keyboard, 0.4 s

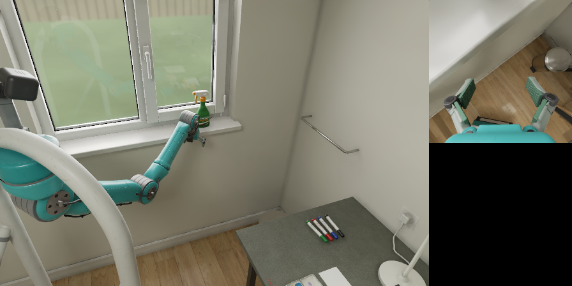R -91 877 1343, 7 89 45, 97 5 -24, 96. Camera 1841, 1 54 84, 100 -2 0

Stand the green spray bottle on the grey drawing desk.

> d19 r50 w49 i14 q5 l4
